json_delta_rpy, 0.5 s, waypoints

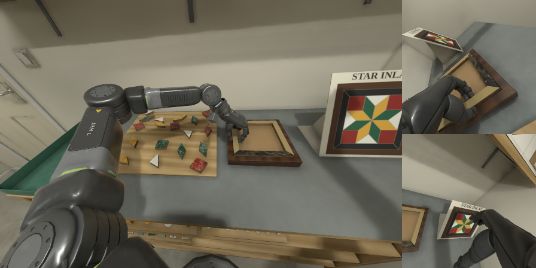R 600 -116 1228, 0 0 -100, 100 0 0, 96, tips 15 -12 123, 21 106 124, 4 106 125, -13 107 122, -28 104 102. L 537 202 889, 1 1 -100, -49 87 0, 20, tips 15 -30 124, 24 -65 125, 6 -65 126, -10 -42 56, -22 -42 51. Base. Head 36 35. Camera 136 53 1290, 58 48 -66, 58 -81 -8

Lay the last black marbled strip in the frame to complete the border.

{"right": {"position": {"x": 0.2, "y": 0.3, "z": -0.2}, "rotation": {"roll": 0.0, "pitch": 0.1, "yaw": 0.0}}, "left": {"position": {"x": -2.0, "y": 3.4, "z": -0.5}, "grip": 0.25, "thumb": {"thumb_x": 1.0, "thumb_y": 2.3, "thumb_z": 0.0}, "index": {"index_x": 0.0, "index_y": -0.3, "index_z": 0.0}, "middle": {"middle_x": 0.0, "middle_y": -0.9, "middle_z": 0.0}, "ring": {"ring_x": -0.1, "ring_y": 0.4, "ring_z": -0.1}, "little": {"little_x": 0.8, "little_y": 0.8, "little_z": 0.7}}}
